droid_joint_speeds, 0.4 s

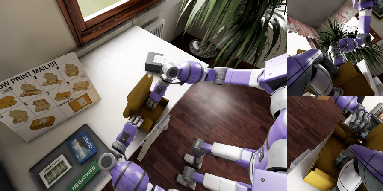R joints 58 32 -34 97 66 -77 -49, 483 -107 758, 5 -4 -100, 15 99 -3, 67, tips 15 5 124, 21 88 124, 4 87 125, -12 82 122. L joints 56 21 -15 65 112 -88 -92, 494 73 810, -3 -77 -64, 2 64 -77, 35, tips 15 -22 124, 20 -73 125, 4 -71 125, -13 -72 122. Torso joints 379. Base. Camera 380 273 1464, 23 -47 -85, -88 -48 3

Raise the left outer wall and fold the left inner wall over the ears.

[0.00, 0.00, 0.00, 0.00, 0.00, 0.00, 0.00, 0.46, 0.000, 0.000, 0.000, 0.000, 0.000, 0.000, 0.000, 0.000, 0.000, 0.000, 0.000, 0.000, 0.05, 0.14, -0.31, 0.44, -0.41, 0.33, 0.42, 0.65, 0.001, -0.004, 0.002, 0.003, 0.001, 0.000, 0.000, 0.000, 0.000, 0.000, 0.000, 0.000, 0.000, 0.000, 0.000, 0.000]
